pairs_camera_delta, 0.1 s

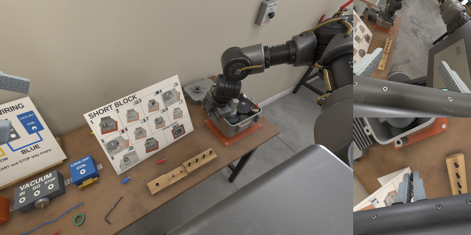R 150 -8 747, -6 44 90, 37 84 -39, 7. L -192 -17 198, 78 16 60, 47 48 -74, 110. Base. Camera 745, 0 -64 -77

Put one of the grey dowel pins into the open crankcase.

R: position x=+33 y=-33 z=+22 rotation rx=-9.5 ry=+4.7 rz=+2.6 grip=-7 | L: position x=+0 y=-1 z=+1 | base forward=+0 left=+0 turn_left=+0.0
